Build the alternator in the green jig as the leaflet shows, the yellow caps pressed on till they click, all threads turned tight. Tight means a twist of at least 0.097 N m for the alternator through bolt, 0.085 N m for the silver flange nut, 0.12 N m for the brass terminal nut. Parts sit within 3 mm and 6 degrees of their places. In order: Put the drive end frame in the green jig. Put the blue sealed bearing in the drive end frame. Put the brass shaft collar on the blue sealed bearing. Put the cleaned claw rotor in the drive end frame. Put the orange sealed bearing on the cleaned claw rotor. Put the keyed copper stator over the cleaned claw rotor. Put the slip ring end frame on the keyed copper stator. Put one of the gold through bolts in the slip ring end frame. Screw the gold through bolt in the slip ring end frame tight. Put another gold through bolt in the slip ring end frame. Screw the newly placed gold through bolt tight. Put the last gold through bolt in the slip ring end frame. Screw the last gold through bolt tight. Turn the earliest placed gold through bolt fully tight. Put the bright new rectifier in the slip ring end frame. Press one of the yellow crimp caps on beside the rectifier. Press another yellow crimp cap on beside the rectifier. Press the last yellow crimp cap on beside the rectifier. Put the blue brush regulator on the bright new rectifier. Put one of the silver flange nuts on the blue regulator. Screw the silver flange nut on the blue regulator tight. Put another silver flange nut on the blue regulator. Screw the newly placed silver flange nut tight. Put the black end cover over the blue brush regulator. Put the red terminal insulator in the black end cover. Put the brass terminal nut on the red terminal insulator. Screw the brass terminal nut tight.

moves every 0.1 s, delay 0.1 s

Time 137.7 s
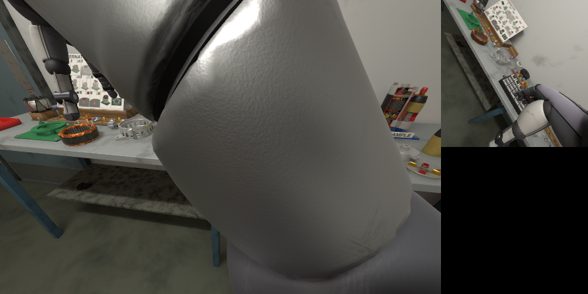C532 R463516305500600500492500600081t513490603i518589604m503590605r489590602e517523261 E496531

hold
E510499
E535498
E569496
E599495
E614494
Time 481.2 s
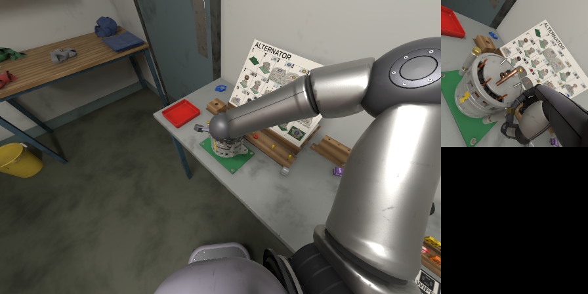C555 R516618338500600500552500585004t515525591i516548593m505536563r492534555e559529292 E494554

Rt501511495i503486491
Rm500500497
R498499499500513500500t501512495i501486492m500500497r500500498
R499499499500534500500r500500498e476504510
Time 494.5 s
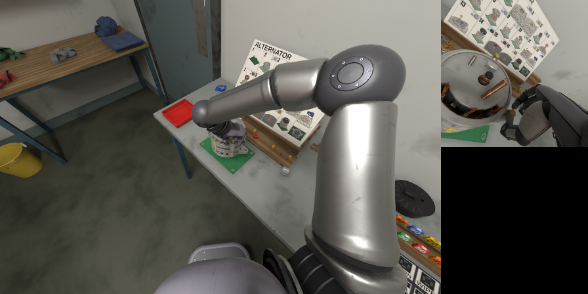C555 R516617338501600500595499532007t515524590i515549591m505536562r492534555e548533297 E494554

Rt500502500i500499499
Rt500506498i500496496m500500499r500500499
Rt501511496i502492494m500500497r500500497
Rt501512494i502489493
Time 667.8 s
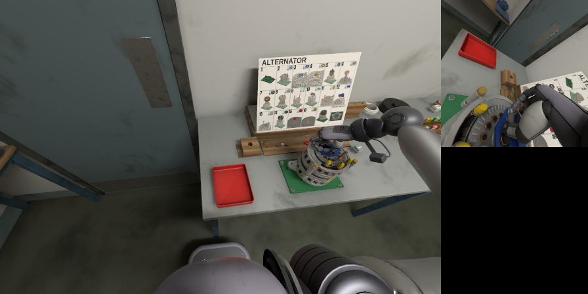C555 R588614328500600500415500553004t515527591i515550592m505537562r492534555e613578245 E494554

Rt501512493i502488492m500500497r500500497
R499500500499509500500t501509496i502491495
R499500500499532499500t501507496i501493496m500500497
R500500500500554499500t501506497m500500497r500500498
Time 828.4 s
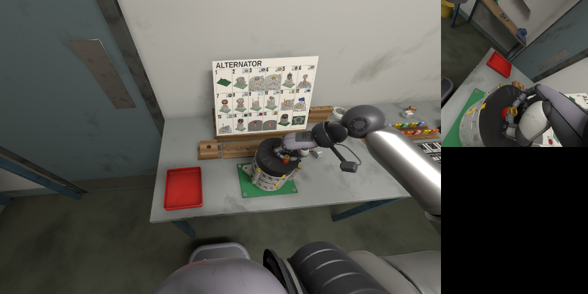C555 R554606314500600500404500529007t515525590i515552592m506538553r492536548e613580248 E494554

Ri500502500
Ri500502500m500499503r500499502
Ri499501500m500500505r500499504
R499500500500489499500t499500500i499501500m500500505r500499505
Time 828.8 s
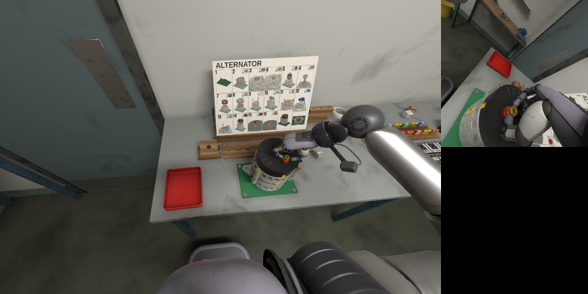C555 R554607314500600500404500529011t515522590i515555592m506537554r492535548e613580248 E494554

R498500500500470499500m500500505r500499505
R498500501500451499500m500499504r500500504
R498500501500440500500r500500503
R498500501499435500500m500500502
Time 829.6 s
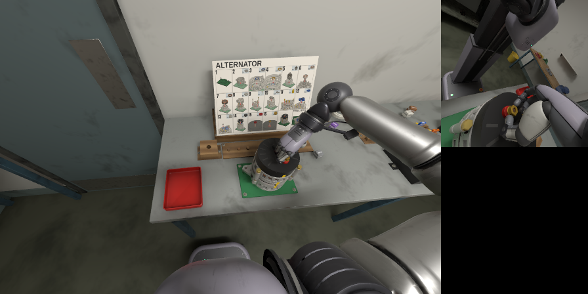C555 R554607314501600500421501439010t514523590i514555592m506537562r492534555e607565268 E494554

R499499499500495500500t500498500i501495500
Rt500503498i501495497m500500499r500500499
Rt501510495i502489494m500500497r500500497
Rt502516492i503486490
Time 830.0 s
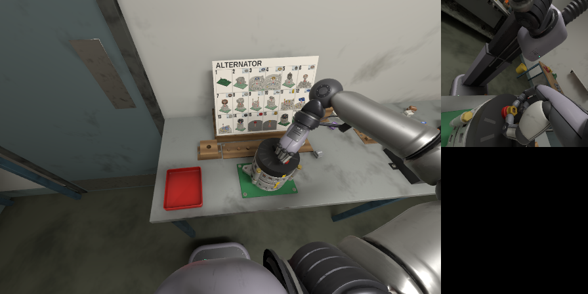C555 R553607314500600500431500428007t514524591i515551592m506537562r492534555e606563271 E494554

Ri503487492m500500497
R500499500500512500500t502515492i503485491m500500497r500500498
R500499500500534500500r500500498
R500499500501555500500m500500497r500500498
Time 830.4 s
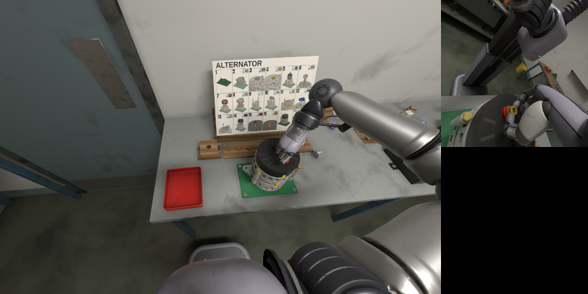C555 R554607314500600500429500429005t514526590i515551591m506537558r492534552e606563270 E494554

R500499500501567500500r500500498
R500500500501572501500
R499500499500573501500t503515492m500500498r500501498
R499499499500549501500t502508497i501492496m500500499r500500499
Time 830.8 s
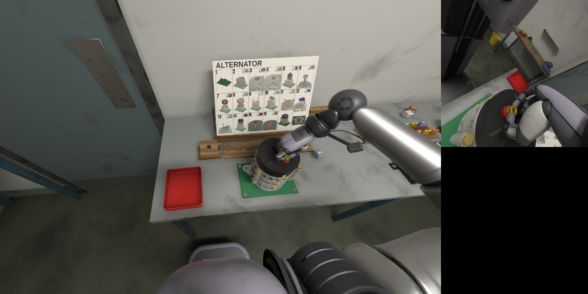C555 R554607314501600500401501487005t514526590i516551592m506537556r492534550e612572257 E494554

R498499499500504501500t500501500i500499500m500500501r500500501
R498500499500461500500t500498500i500501500
R498500499500434500500t500497500i500503500m500500501
R498500500499425500500t500496500i500503500
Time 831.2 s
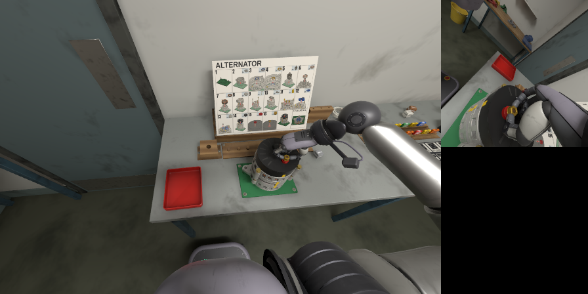C555 R554607314501600500401501511006t513525591i516552592m506537556r492534550e612576252 E494554

R498499500499422500500i500503500e478462557
R497498500499435501500t501505500i499495500m500500507r500499505
R497498500499457501500t501505500
R498499500500480501500r500500504
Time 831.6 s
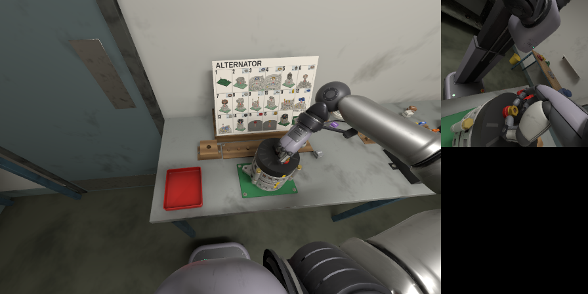C555 R554607314501600500424501435010t514523591i515554592m506536557r492534551e607564269 E494554

Rt501501499i501497498
Rt501507496i502491494m500500498r500501499
Rt501513493i503486491r500500497
R499499500500513500500t501514492i503485490m500500497
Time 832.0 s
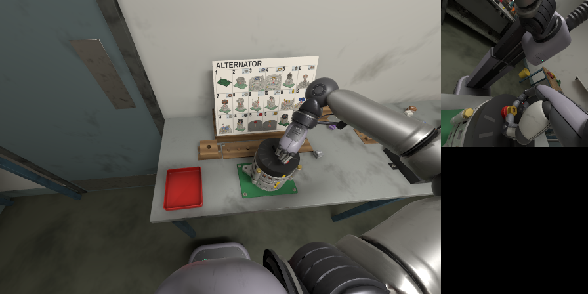C555 R553607314500600500437500422006t515526590i515551592m506537562r492534555e605562273 E494554

R500499500500536500500t501515493i503484491m500500497r500500498
R500499500501559500500r500500498
R500500500501572500500m500500497r500500498
R500500500500577500500i503484490r500500498
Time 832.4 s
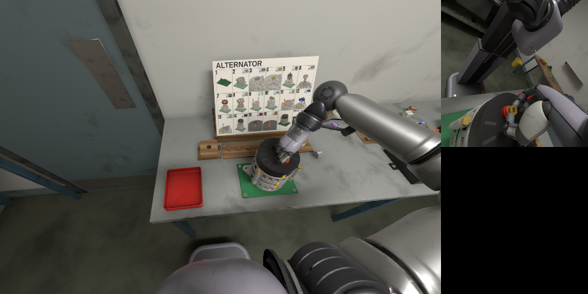C555 R554607314501600500417501444005t514526590i516551592m506537558r492534552e608565266 E494554

R500500500500578501500
R499500500500553501500t501508497i501491496
R498500499500507501500t501500500i501500500m500500501r500500501
R498500499500462500500t500498500i500501500
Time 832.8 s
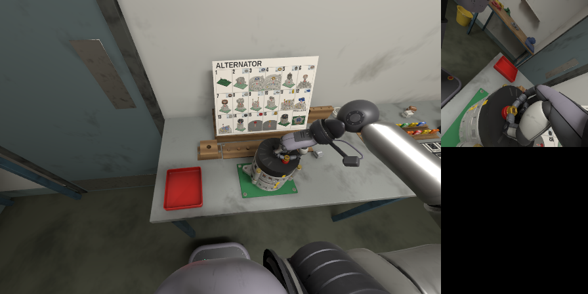C555 R554607314501600500402501522005t514526590i515551592m506537557r492534550e613578250 E494554

R498500499500434500500t500497500i500503500
R498499500500424500500t500496500i500504499
R498499500499422500500i500503500e477461558
R498499500499435501500t501505500i500494500m499500505r500500504
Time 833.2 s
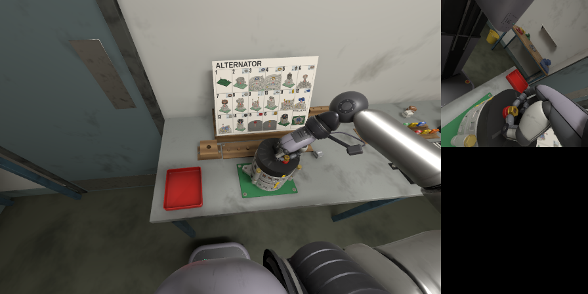C555 R554607314501600500405501470009t514523591i515554592m506537557r492534551e611569260 E494554

R497499500499458501500t501505500i500495500
Ri501494500r500500504
Rt500499500i500498499
Rt500505497i501492496m500500499r500500499
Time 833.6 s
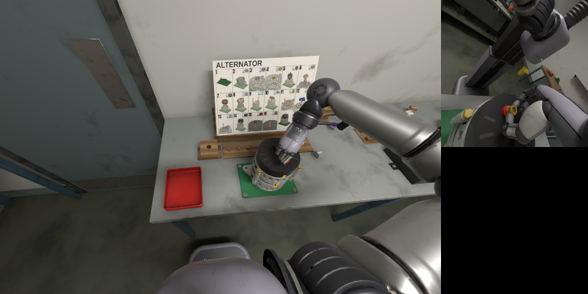C555 R554607314500600500436500423006t515525591i515552593m505536562r492534555e605562272 E494554

Rt501511494i502487492m500500497r500500497
Rt502515492i504484490
Rm500500497r500500498
R500499499500513500500t501515492i503484490m500500497r500500498
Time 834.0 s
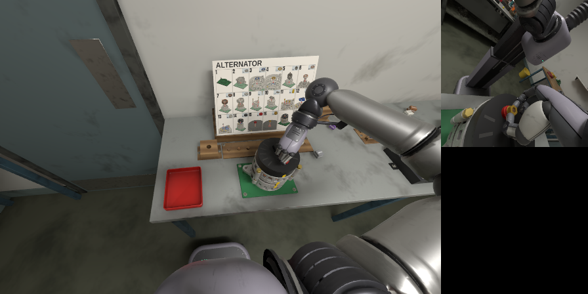C555 R553607314500600500437500422005t515526590i515550592m505537560r492534553e605562272 E494554

R500499500500536500500r500500498
R500499500501558500500m500500497r500500498
R500499500501572500500r500500498
R500499499500577500500
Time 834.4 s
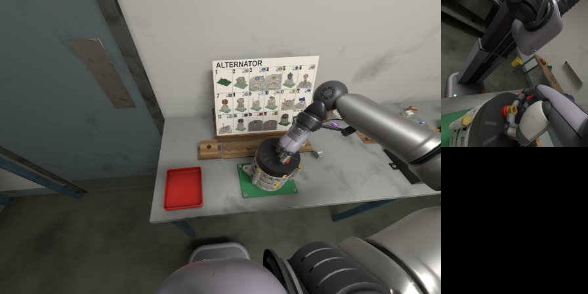C555 R554607314501600500417501444004t513527590i517550592m505537557r492534551e608565266 E494554

R500499500500578501500m501500498r500501498
R499499500t502508497i500492496m500500499r500500499
R498499499501506501500t501500500i500499500m500500501r500500501
R498499499500462501500t500499500i500501500
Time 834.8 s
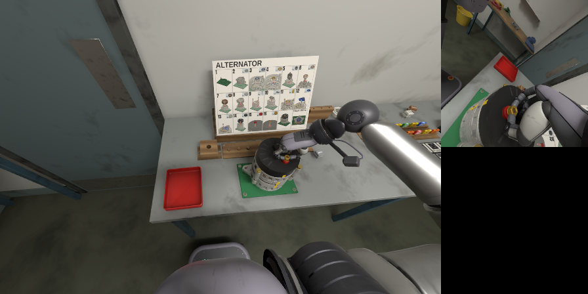C555 R554607314501600500402501522004t512527590i516550592m505537554r492535549e613578250 E494554

R498499500500434500500t501497500i501503500
R498499500499425500500t500496499i500503499
R498499500499422500500t500496500i500503500e477460558
R498499500499435501500t500499500i500502500
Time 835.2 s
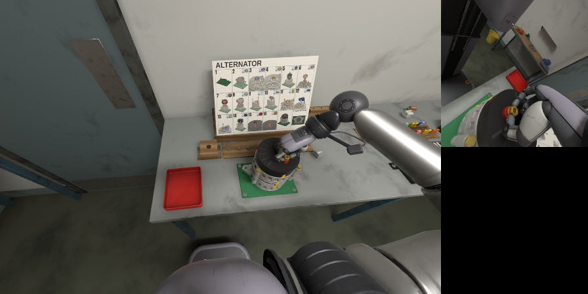C555 R554607314501600500404501470009t512524590i517553592m505537556r492534550e610569260 E494554

R498499500499457501500i500503500m500500501r500500501
Rt501501500i499502500m500500504r500500503
Rm500500505r500500504
Rt501500500i498500499r500500504
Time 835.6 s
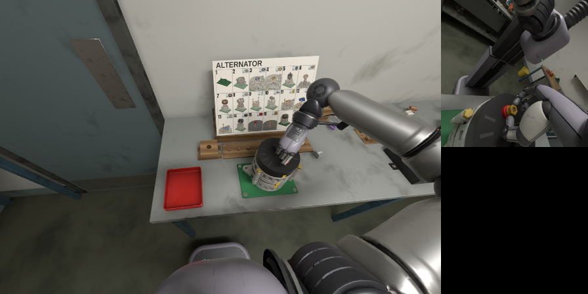C555 R554607314500600500436500423011t512522590i516556592m505536557r492534551e605562272 E494554

Rt502500500m500500503
R498500499500504500500t501500500i499500500
R499500499501521500500
R499499498501540501500
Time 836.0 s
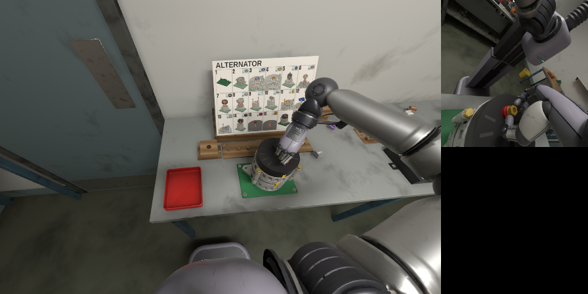C555 R554607314500600500437500422011t514522590i514556591m505536562r492534555e605562272 E494554

R500499498501556501500
R500499498500559501500t500504500i500496500
R499499499500545501500i501495500
Rt501504500i501495500
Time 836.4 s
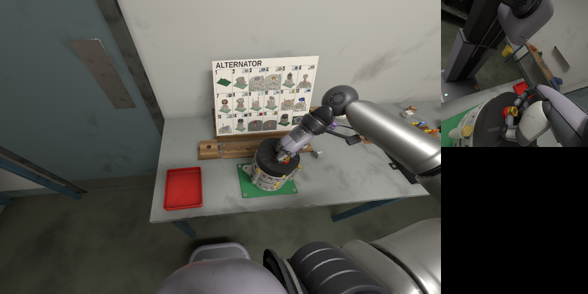C555 R554607314500600501407500463011t514523590i514556592m505536562r492534555e610569261 E494554

Rt501501500i501495500
Rt500498500i500495500
R498499500t500501499i500497499
Rt500508496i501493495m500500498r500500498
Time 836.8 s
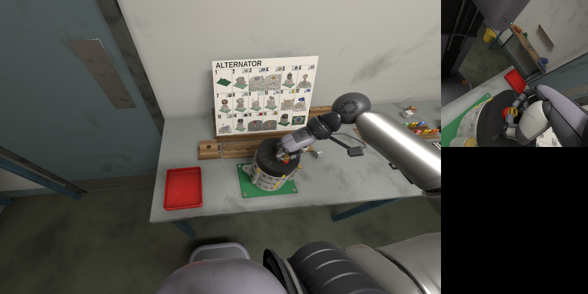C555 R554607314500600500401500484006t515524591i515551592m505536562r492534555e612572257 E494554

Rt501515493i502488492m500500497
R499499500500503500500t501516492i503487491r500500498
R499499500500516500500t501512495i502488494m500500497r500500498
R499500500500532500500t500508497i501492496m500500497r500500498
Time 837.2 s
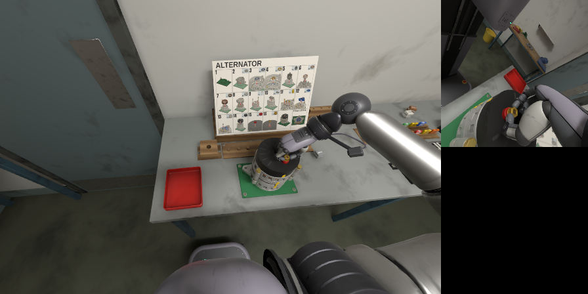C555 R554607314500600500401500486006t515525590i515550592m505536559r492534553e612572256 E494554

R499500500500545500500r500500498
R500500500500544500500t500506498i501494497
R499500500500511500500t501502499i501498499m500500501r500500501
R499500500500472500500t501499500i500501500
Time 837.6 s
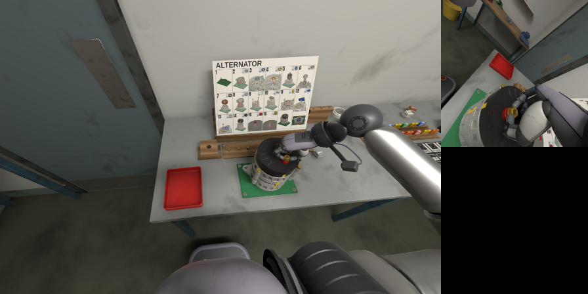C555 R554607314500600501404500529006t513525590i515551592m505536557r492534551e613579249 E494554

R499500500499441500500t501497500i500502500
R499500500499427500500t500496500i499503500
R498499500500423500500t499496500i499503500
R498499500500426500500t500505500i500495499m500500505r500500503e477463554
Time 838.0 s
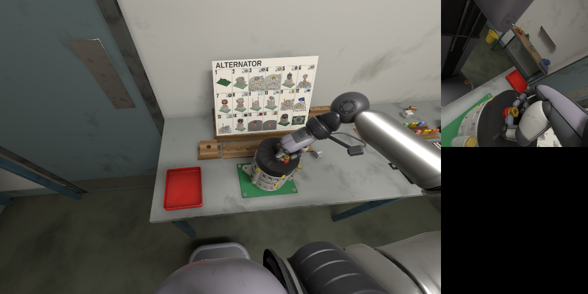C555 R554607313501600500404501471010t514522590i515553592m505536558r492534552e611572257 E494554

R497498500500446501500t501505500
R498499500500469501500t501504500
Rt500501499
R499499499500497500500t500507496i502492495m500500498r500500499
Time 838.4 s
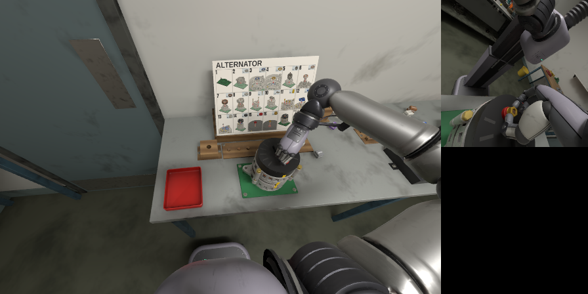C555 R554607313499600500436500423006t515524591i515551592m505536562r492534555e605562271 E494554

Rt500513493i503487491m500500497r500500497
R499499500500504499500t500515492i503485490
R499499500500524499500t501514494i503486492m500500497
R499499500501548500500t500513495i502487493m500500497r500500498
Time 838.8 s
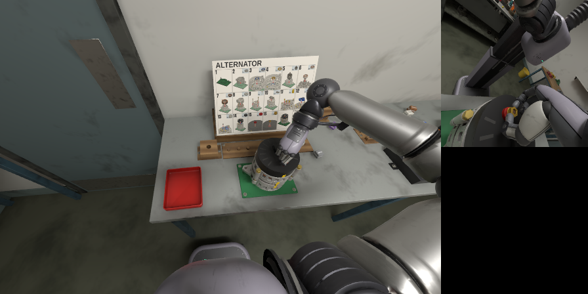C555 R553607313500600500435500424006t515525590i515550592m505536560r492534553e605562271 E494554

R499500500501567500500t500508497i501491496r500500498
R500500500500576501500t500507497i501492496m500500497r500500498
R500500499500578501500t502509496i498491495r500500498
R499499500500571502500t502507497i501493496
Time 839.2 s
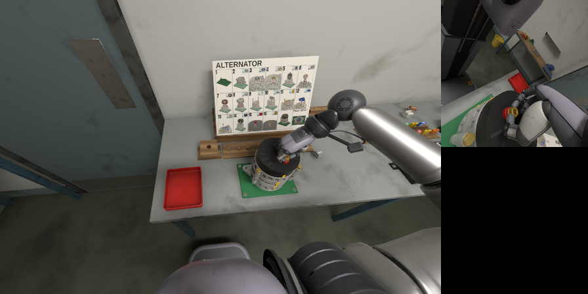C555 R554607313501600501401501484004t513526590i516549592m505536556r492534550e611570259 E494554

R499499501500530501500t501502499i501497499m500500501r500500501
R499499501500483501500t500499500i501500500
R499499500500445500500t500497500i501502500
R498499501500428500500t500496500i501503499m500500501
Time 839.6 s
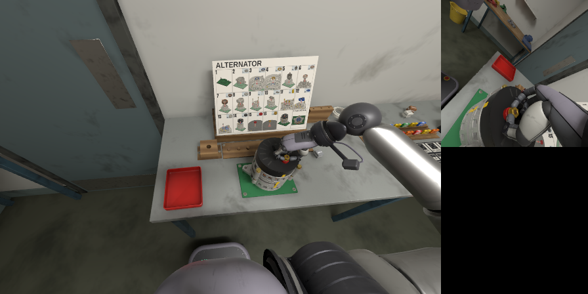C555 R554607314500600500401500511005t513525590i517550592m505536556r492534551e613579250 E494554

R498499501500423500500t499495501i500504500e482455555
R498499500500426500500t501504500i498500499m500500506r500500504
R497499499500446501500t501505500i497500500
R498499499499469501500
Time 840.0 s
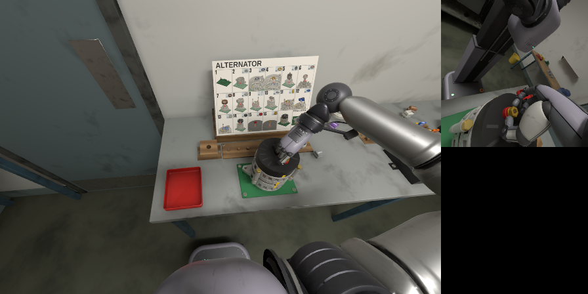C555 R554607313500600501424501435009t513523591i516553592m505536560r492534553e608565266 E494554

Rt501500500
Rt501505497i501494497m500500499r500500499
Rt501511494i502488494m500500497r500500498
R498499499501504499500t502515492i503485492
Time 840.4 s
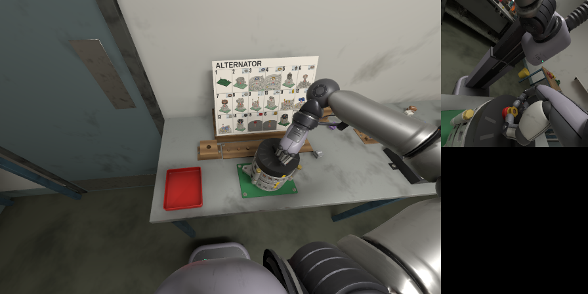C555 R554607313499600500437499423006t515525590i515551591m505536562r492534554e605562272 E494554

R499499500501524499500i503487493m500500497r500500498
R499499500501548500500t502516492i503486492m500500497r500500498
R499500500500567500500t501512494i502490495r500500498
R499500500500575501500t500507496i501494497m500500497r500500498
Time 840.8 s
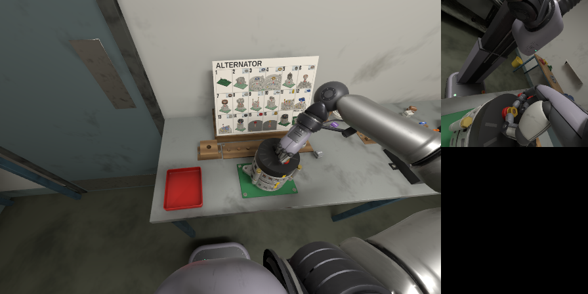C555 R554607313500600501417501445005t515525591i515550591m505536558r492534552e607564267 E494554

R500500500500578501500t501509496i502492497r500500498
R500500500500571501500t501508497i501493497
R499499499500531501500t500503499i500497499m500500501r500500501
R499500499500483501500t500499501i499500500
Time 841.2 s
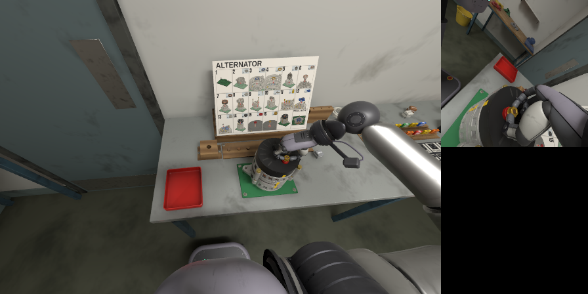C555 R554607314501600500403501523005t514526590i515551591m505536556r492534550e613578251 E494554

R499500499500445500500t501497500i500502499
R498500500500428500500t501496500i500503499
R498499501500423500500e481455557
R498499500500426500500t500505500i500496501m500500506r500500504
